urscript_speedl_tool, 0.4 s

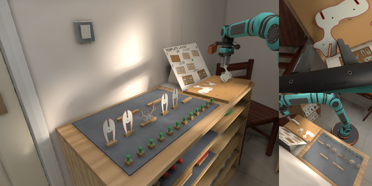R 596 262 1155, -1 100 0, -85 -1 -52, 51. Base. Camera 377, -2 35 94, 100 6 0

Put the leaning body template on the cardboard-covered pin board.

speedl(in_tool([-0.066, 0.000, 0.087, 0.01, -0.41, 0.00]), a=5)
rq_move(147)
set_base([0.000, 0.000, 0.000])
